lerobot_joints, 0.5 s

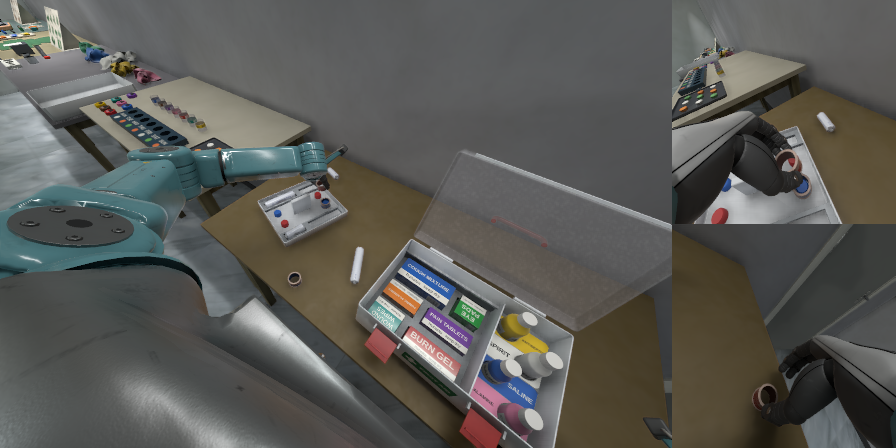R joints 58 77 -88 124 23 -79 116, 387 -414 59, 1 0 -100, 63 -77 0, 52, tips 15 13 125, 21 80 125, 4 80 125. L joints 56 61 -63 96 29 -77 129, 556 441 107, 40 -14 -91, -17 -98 7, 30, tips 15 -25 124, 21 -68 125, 4 -70 125. Torso joints 302. Base. Camera 130 47 592, 50 39 -77, 62 -79 0
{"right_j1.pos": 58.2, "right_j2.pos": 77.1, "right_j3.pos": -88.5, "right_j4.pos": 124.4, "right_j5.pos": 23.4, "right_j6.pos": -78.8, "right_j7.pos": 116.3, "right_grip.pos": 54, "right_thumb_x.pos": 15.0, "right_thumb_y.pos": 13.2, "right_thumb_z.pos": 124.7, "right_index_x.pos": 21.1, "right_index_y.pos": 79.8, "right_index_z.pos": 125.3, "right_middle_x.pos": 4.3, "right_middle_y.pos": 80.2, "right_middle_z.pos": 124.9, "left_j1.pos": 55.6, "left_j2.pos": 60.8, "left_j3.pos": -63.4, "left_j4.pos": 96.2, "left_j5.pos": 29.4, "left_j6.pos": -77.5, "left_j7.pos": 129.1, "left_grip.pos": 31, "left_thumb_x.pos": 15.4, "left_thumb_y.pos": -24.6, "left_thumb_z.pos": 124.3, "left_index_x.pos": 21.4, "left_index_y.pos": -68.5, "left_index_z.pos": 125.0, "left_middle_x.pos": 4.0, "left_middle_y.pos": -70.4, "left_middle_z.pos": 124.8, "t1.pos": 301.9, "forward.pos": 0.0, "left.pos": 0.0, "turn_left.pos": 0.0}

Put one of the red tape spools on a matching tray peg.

{"right_j1.pos": 58.2, "right_j2.pos": 77.2, "right_j3.pos": -88.5, "right_j4.pos": 124.4, "right_j5.pos": 23.4, "right_j6.pos": -78.8, "right_j7.pos": 116.3, "right_grip.pos": 54, "right_thumb_x.pos": 14.9, "right_thumb_y.pos": 13.3, "right_thumb_z.pos": 124.7, "right_index_x.pos": 21.1, "right_index_y.pos": 79.7, "right_index_z.pos": 125.3, "right_middle_x.pos": 4.4, "right_middle_y.pos": 80.3, "right_middle_z.pos": 124.9, "left_j1.pos": 54.9, "left_j2.pos": 51.0, "left_j3.pos": -61.7, "left_j4.pos": 77.9, "left_j5.pos": 25.7, "left_j6.pos": -81.6, "left_j7.pos": 139.8, "left_grip.pos": 16, "left_thumb_x.pos": 16.4, "left_thumb_y.pos": -34.6, "left_thumb_z.pos": 122.4, "left_index_x.pos": 21.1, "left_index_y.pos": -62.4, "left_index_z.pos": 123.5, "left_middle_x.pos": 4.1, "left_middle_y.pos": -66.9, "left_middle_z.pos": 123.9, "t1.pos": 301.8, "forward.pos": 0.0, "left.pos": 0.0, "turn_left.pos": 0.0}
